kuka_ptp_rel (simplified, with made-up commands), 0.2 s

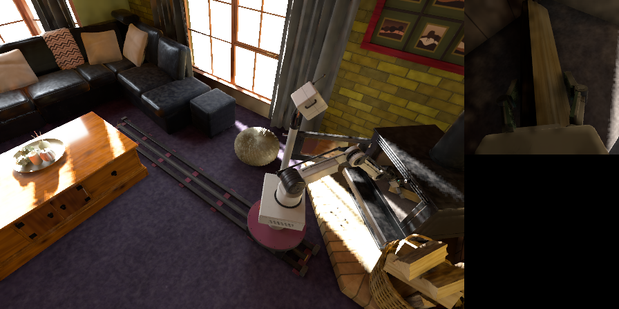R joints -29 76 131 -44 60 -117, 950 335 16, 73 -29 -63, -37 -93 0, 83. Torso joints 9. Base. Camera -171 -1064 1602, -13 69 -71, 98 20 1

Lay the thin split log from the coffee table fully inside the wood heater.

PTP_REL {A1 0.13, A2 0.79, A3 0.09, A4 0.99, A5 0.29, A6 -0.29}
GRIP(73.8)
